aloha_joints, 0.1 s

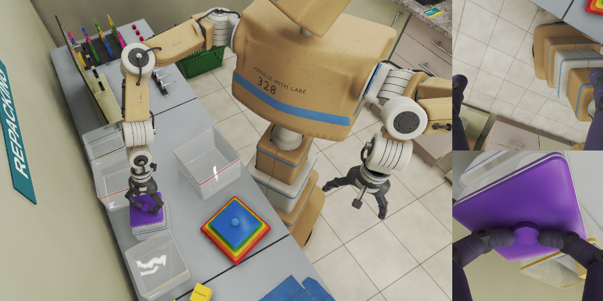R joints 98 24 -125 73 -45 3 39, 555 -253 944, 32 8 -94, -25 97 0, 21, tips 0 -20 130, 0 17 131. L joints 146 44 -123 128 -73 35 -102, 301 299 1151, 0 0 -100, 0 -100 0, 126, tips 0 75 146, 0 -74 147. Torso joints 585. Base. Camera 756 227 1925, -45 -32 -83, -53 85 -4
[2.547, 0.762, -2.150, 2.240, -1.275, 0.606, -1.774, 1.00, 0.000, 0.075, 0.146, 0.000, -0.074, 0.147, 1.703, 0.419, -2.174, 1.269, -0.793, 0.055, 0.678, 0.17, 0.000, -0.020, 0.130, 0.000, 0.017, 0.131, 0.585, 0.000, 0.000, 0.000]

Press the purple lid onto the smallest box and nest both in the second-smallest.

[2.547, 0.762, -2.150, 2.241, -1.275, 0.606, -1.774, 1.00, 0.000, 0.075, 0.146, 0.000, -0.074, 0.147, 1.652, 0.408, -2.178, 1.233, -0.759, 0.037, 0.662, 0.05, 0.000, 0.003, 0.114, 0.000, -0.018, 0.102, 0.586, 0.000, 0.000, 0.000]
